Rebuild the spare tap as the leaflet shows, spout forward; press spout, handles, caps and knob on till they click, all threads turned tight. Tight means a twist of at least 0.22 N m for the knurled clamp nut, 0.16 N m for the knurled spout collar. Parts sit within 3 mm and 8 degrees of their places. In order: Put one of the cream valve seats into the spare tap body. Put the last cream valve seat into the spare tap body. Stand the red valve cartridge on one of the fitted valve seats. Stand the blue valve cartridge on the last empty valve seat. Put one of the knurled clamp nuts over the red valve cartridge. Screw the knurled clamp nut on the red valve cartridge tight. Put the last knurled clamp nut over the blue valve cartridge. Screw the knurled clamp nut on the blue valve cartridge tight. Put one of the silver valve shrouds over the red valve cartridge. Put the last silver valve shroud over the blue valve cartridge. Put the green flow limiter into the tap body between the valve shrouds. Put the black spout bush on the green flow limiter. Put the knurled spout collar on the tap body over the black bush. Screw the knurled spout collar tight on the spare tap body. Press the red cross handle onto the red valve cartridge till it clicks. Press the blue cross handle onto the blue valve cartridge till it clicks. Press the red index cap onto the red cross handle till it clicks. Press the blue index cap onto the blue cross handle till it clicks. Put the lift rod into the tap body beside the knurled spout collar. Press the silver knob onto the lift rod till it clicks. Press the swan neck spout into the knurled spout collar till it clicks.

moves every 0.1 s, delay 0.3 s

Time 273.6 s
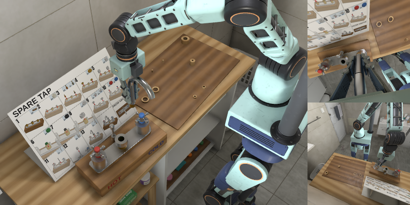C550 R478726445501600499571500571018e549614417

R489527474
R494528488e488516490
R498522497
R500514500
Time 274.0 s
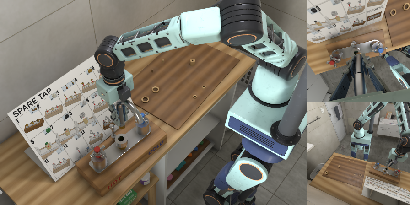C550 R470732426502600499571499570018e545621409

R500506501
hold
hold
hold
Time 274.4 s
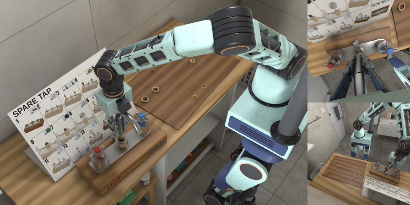C550 R469741424501600499571500570018e542626406

R501501500
R500503500
R500504500
R500504500
R501504500
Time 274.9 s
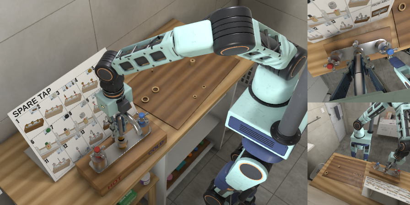C550 R469741425501600499571500570018e541626406

R500503500
R500502500
hold
hold
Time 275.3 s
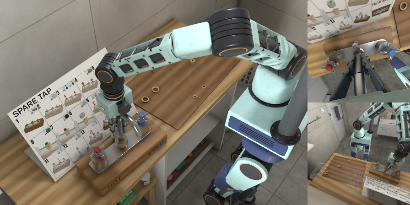C550 R469744425501600499571500570018e541627406

hold
R500503500
R500508500
R500511500
R500510500
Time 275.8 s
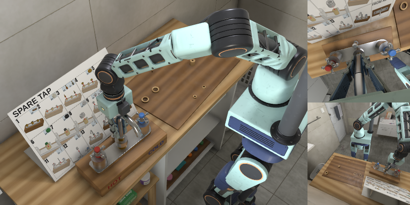C550 R469744425501600499571500570018e540627406

R500510501
R500511500
R500514500
R500516500
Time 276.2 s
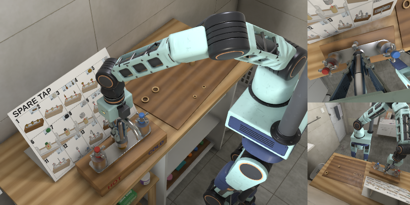C550 R469748425501600498571500570018e539629406

R500517500
hold
hold
hold
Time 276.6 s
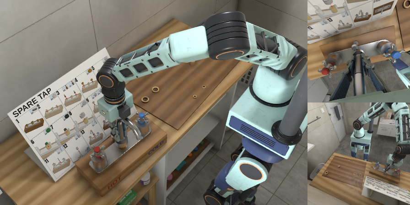C550 R469749425501600498571501570019e538630406

R500508500
R500502500
R500499500
R500497500
